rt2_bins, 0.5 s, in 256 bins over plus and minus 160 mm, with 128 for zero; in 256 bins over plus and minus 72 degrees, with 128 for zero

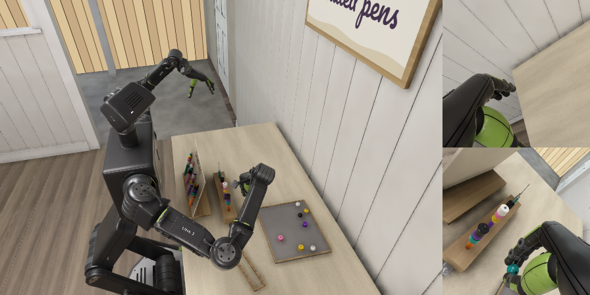R 432 -97 141, 0 0 -100, -16 99 0, 10, tips 15 28 125, 24 50 125, 6 55 126, -10 42 57, -22 42 52. L 339 432 347, 0 0 -100, -99 -10 0, 96, tips 15 12 123, 21 -106 124, 4 -106 125, -13 -107 122, -28 -104 102. Base. Camera 205 -893 1035, 13 78 -62, 98 -20 -5

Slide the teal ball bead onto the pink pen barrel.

0 89 213 152 128 128 128 255 128 128 128 128 128 128 128 128 128 128 128 129 129 127 128 128 128 128 128 128 128 0 128 128 128 128 128 128 128 128 128 128 128 128 128 128 128 128 128 128
